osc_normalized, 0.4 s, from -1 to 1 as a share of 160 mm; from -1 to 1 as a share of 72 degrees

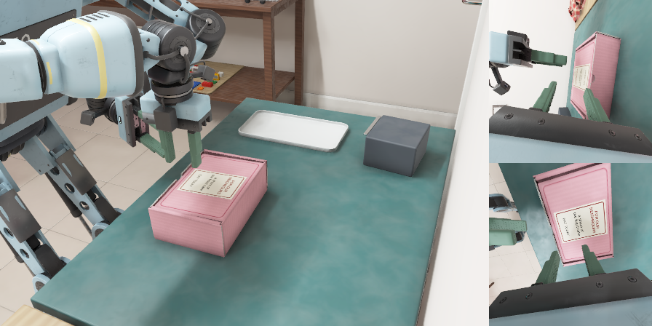R 510 -78 146, 0 0 -100, 100 5 0, 43. L 425 -20 133, 93 -28 -22, -20 11 -97, 52. Base. Camera 942 -665 583, -39 75 -54, 90 43 -5

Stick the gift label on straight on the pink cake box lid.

[0.041, -0.451, 0.261, 0.000, 0.001, 0.000, -0.91, -0.001, 0.003, 0.208, 0.002, 0.012, -0.004, -0.51, 0.000, 0.000, 0.000]
